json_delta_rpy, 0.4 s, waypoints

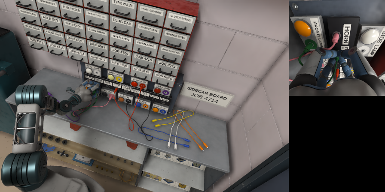R 672 218 838, 98 -21 -8, -10 -70 70, 7, tips 0 -11 155, 11 0 154, 0 15 157, -16 0 158. Base. Camera -96 -232 1644, 70 12 -70, 30 -94 14

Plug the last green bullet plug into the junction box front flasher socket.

{"arm": {"position": {"x": 10.7, "y": -0.7, "z": 0.0}, "rotation": {"roll": 0.1, "pitch": 0.4, "yaw": 0.2}, "grip": 0.00, "thumb": {"thumb_x": 0.0, "thumb_y": 24.0, "thumb_z": -15.8}, "index": {"index_x": -15.8, "index_y": 0.0, "index_z": -9.4}, "middle": {"middle_x": 0.0, "middle_y": -23.5, "middle_z": -13.2}, "ring": {"ring_x": 16.1, "ring_y": 0.0, "ring_z": -8.4}}, "base": {"forward": 0.5, "left": 0.0, "turn_left": 0.0}}
